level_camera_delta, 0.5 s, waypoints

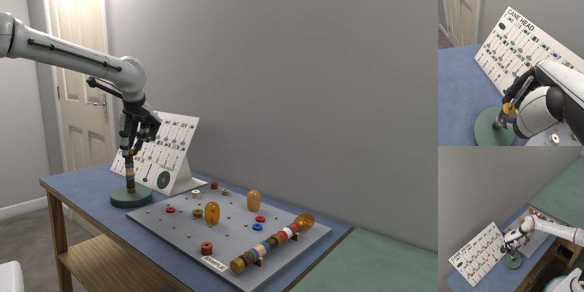R -295 252 971, -26 96 4, 20 1 98, 19, tips 20 47 176, 34 86 178, 9 88 177, -15 61 79, -31 60 72. Base. Camera 429, 0 24 97, 100 0 0

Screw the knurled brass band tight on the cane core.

R499502499500527499486t511528490i497484495m499486494r500500500l501499501 B500500500
